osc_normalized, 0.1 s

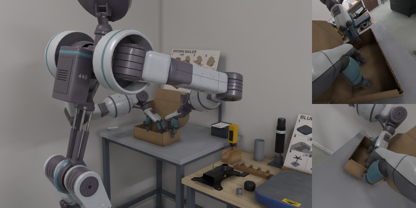R 645 144 58, 1 3 -100, -3 100 3, 0, tips 22 50 152, 24 74 152, 9 54 86. L 650 302 23, 0 0 -100, -21 98 0, 62, tips 22 -16 154, 30 -99 155, 6 -99 154. Base. Camera -731 -1121 637, 69 70 -21, 71 -70 0

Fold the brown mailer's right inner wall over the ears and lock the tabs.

[-0.001, -0.001, -0.024, 0.000, 0.000, 0.000, 1.00, 0.000, 0.000, 0.000, 0.000, 0.000, 0.000, 0.000, -0.001, -0.008, 0.000, 0.000, 0.000, 0.000, 0.000, 0.000, -0.10, -0.001, 0.001, -0.006, 0.000, 0.000, 0.000, 0.000, -0.005, -0.007, 0.000, 0.000, 0.000]
